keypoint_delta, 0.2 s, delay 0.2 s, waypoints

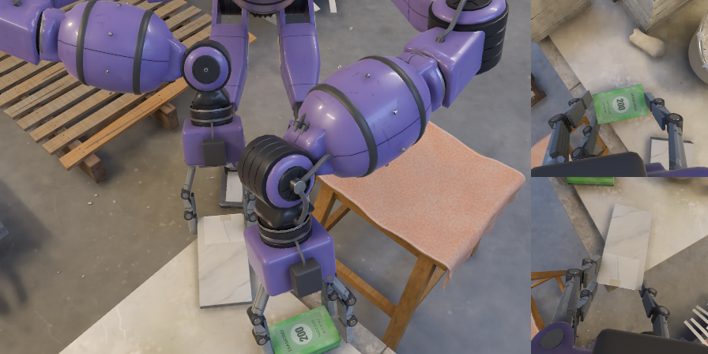R -70 702 456, 5 85 -53, -99 0 -11, 75. L 52 675 262, 15 91 -38, -93 0 -37, 91. Camera 705, 0 79 61, 100 0 0

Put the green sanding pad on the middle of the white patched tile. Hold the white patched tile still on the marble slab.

R499501499494498499507500502 L500490500517500507483500493
